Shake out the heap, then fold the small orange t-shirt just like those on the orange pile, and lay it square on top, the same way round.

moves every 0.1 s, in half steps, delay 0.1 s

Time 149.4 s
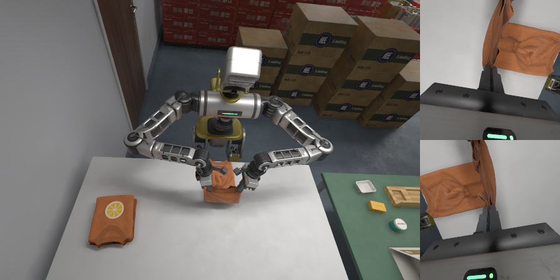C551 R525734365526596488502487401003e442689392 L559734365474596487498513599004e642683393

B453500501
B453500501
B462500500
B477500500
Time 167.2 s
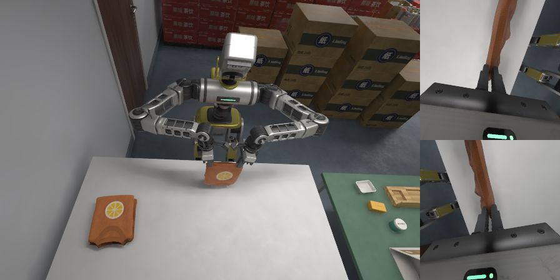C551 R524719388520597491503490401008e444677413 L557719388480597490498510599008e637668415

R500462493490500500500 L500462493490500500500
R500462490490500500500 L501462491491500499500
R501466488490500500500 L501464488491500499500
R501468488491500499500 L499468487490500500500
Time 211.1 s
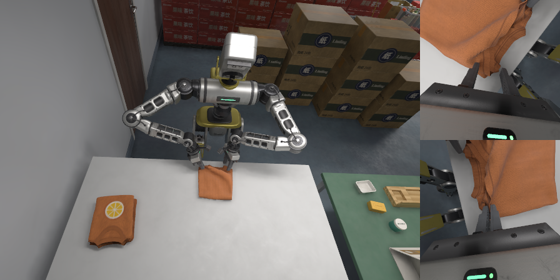C551 R518769412541589479502476403005e426701435 L551767414490596475468521592047e624697409

L501516498
L502512501500500500495
L500508500
L499504497500500500495
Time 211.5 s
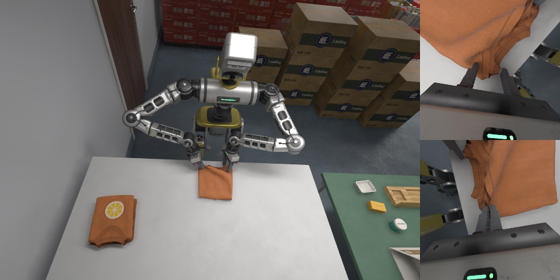C551 R518769412541589479502476403005e426701435 L551770414491596475465521591043e624699410

L501502496
L503502495500500500494
L503500492
L503500492500500500494
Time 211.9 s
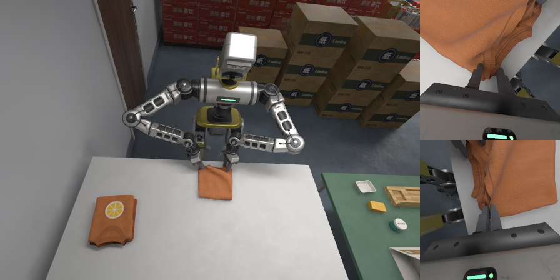C551 R518769412541589479502476403005e426701435 L552771414491596475465521591032e624699410

L503500492
L503500492500500500493
L503500492
L502500494500500500494
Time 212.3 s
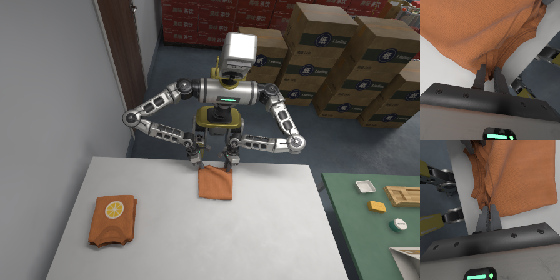C551 R518769412541589479502476403005e426701435 L552771412491596475465521591019e625699410

L502500494
L503500492500500500495
L503500492
L502500494500500500495
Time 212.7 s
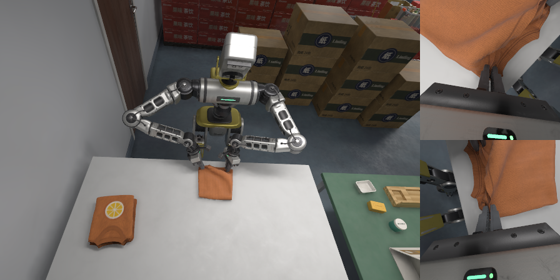C551 R518769412541589479502476403005e426701435 L553771410491596475465521591006e626698410

L502500497
L502500497
hold
L501498498
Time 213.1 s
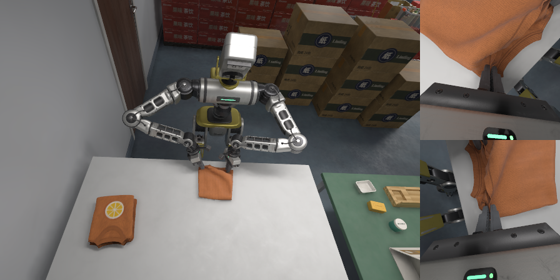C551 R518769412541589479502476403005e426701435 L553771410491596475465521591003e626698410

L498494499
L498490499
L499484497
L499480497e501482496
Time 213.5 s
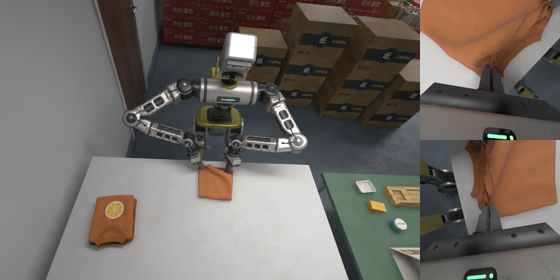C551 R518769412541589479502476403005e426701435 L553770409491596475465521591003e626697410

L499480497
L500484500
L500490500
hold
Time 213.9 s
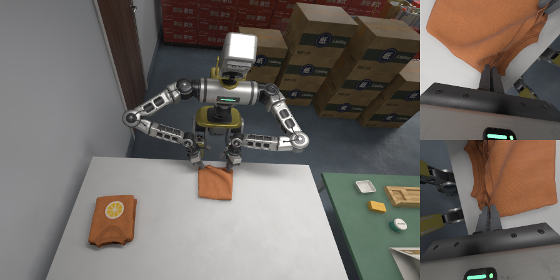C551 R518769412541589479502476403005e426701435 L553766409491596475465521591003e627694410

hold
hold
R501488498501502503500 L504494498500508500500
R502474497501504506500 L505486496500516500500
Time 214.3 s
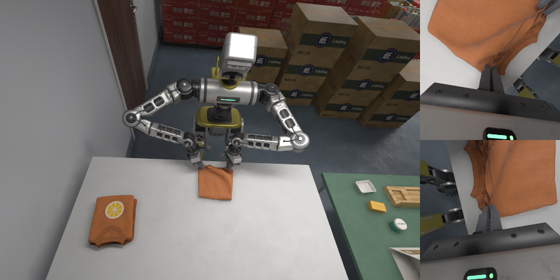C551 R518768412541589479502476403005e426701435 L553765409491596475466521592003e627694409

R503466495503504507500 L506478495499518502500
R501462491503506509500 L507472493499518502500
R502458490503506509500 L504470491499518502500
R502456490503504507500 L504468488499518502500
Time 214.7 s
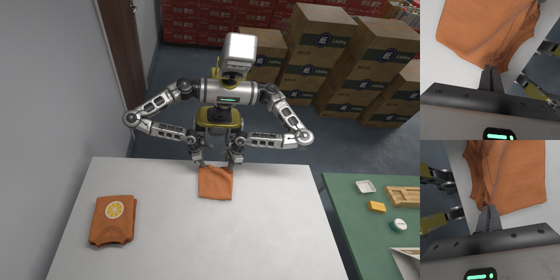C551 R518761410535591479500478402005e428699431 L555760407487596476478521595003e631690411

R502458487503504507500 L502466487502518501500
R500456483500504507500 L500464486502516501500
R499456480500504507500 L498460482499514502500
R499454480500504507500 L498456479499512502500
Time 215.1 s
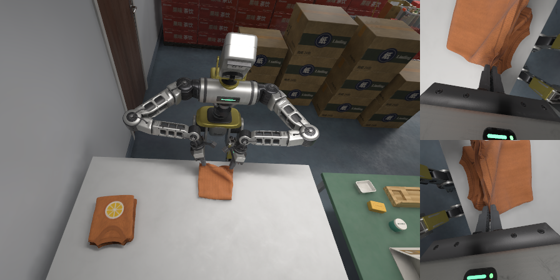C551 R518751407529593479498479402005e430694427 L555752404483596478490521597003e634684412

R499454477500504510500 L499456477500514500500
R498456474500504510500 L499456473500514500500e508466506
R498458472500504507500e514470480 L499458470499514502500e507468505
R498460472500504507500e511472484 L498460472501512503500
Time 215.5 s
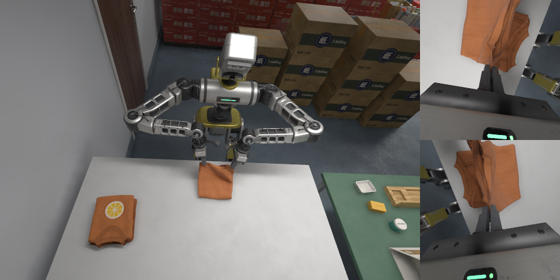C551 R518741402523595479496479402005e434689422 L555743399480596479500521598003e636677413

R498464467e512472486 L497464469502508501500
R499466463e508480491 L498468464
R497466459e506484495 L499468460
R496466456 L498468457
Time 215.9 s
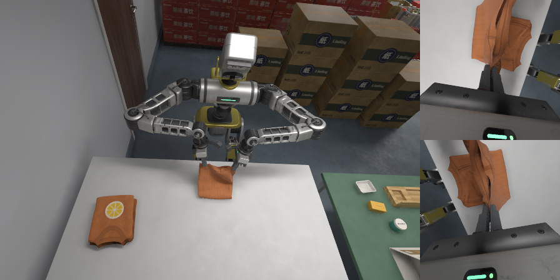C551 R518733395520596479496479402005e436683419 L554735392478596481504520598003e637673414

R499470456 L497470459
R498472457 L497474459
R498480464 L498480464
R498484472 L498486474
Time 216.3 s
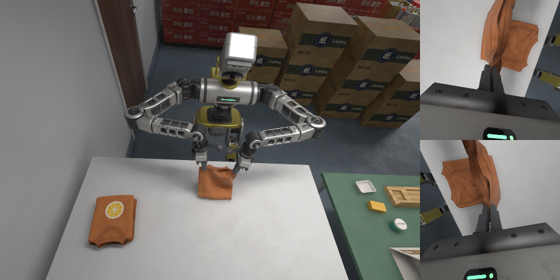C551 R517727385520596479496479402005e437681418 L554729383478596481504520598003e635670413

L499492487
R501496496
L500500500
hold
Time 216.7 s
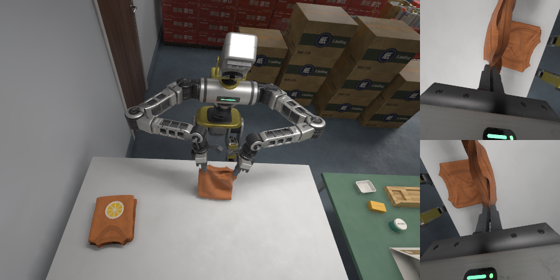C551 R517725383520596479496479402005e438680417 L554727380478596481504521598003e634670413

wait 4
R498498496 L503496495
R498494492503500499500 L506490492
R499492487503502499500 L506486487503502499500
R500490486503502499500 L507486486
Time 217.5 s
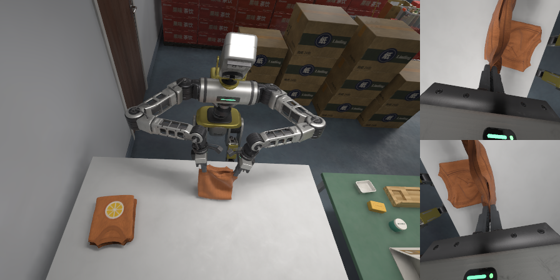C551 R517725382520596479496480402005e438680417 L554727379478596481504520598003e635670413

R499490487 L507486486
R499490487 L509484487
R498492489503502499500 L507486490503500499500
R498494492 L504490491503502499500
